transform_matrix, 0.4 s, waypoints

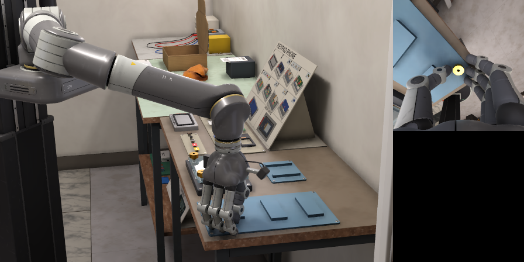R 697 -116 829, 0 0 -100, -8 -100 0, 30, tips 0 -28 176, 30 24 178, 0 26 178, -30 25 178. Camera 1349 -1352 1523, -48 81 -32, 86 50 -2
matrix: 0.996 -0.085 0.000 0.697 -0.085 -0.996 0.000 -0.116 0.000 0.000 -1.000 0.829; gripper: 0.030; thumb: 0.000 -0.028 0.176; index: 0.030 0.024 0.178; middle: 0.000 0.026 0.178; ring: -0.030 0.025 0.178

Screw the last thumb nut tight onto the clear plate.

matrix: 0.996 -0.085 0.001 0.698 -0.085 -0.996 0.002 -0.115 0.001 -0.002 -1.000 0.828; gripper: 0.009; thumb: 0.000 -0.023 0.175; index: 0.030 0.020 0.177; middle: 0.000 0.022 0.177; ring: -0.030 0.021 0.177
